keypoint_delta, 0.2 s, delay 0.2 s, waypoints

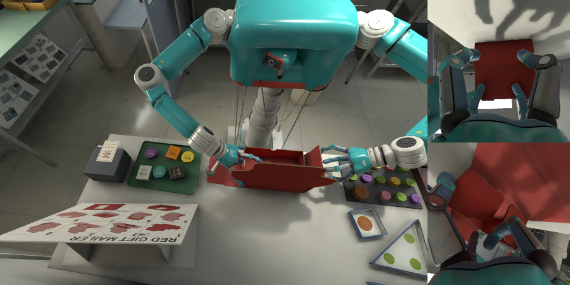R 88 696 328, 68 72 -8, 13 -1 99, 126, tips 0 -81 116, -17 0 79, 0 69 124, -66 0 123. L 356 649 300, -78 61 11, 30 53 -80, 78, tips 0 46 123, 46 0 123, 0 -46 123, -45 0 123. Base. Camera 732, -3 85 52, 100 4 0

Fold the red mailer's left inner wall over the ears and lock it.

R500500498504502508498500499t500501501i500500500m500496501r501500499 L492501498502499489493493492t500500501i500500499m500500500r500500500 B501500500
